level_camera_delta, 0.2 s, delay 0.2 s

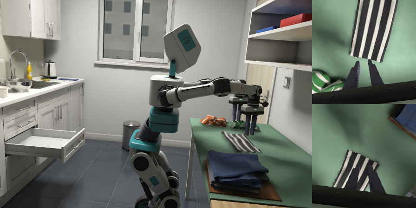R 591 435 1422, 2 100 0, -95 2 -31, 26. L 610 436 1735, 2 100 0, -95 2 -31, 26. Base. Camera 1353, 1 20 98, 100 -7 0

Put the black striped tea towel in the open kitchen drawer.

R465527522501522496510 L454526480501522497511 B500500500
